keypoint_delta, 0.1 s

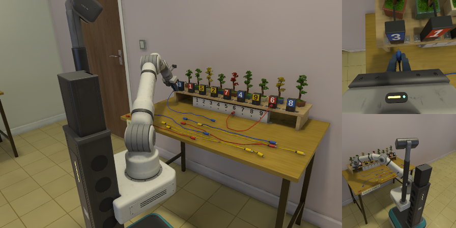R 17 443 1640, 39 82 42, 75 -1 -66, 13. Base. Camera 568, -1 36 93, 100 4 0

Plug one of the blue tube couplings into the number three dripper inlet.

R509500513509500491489501508 B500500500
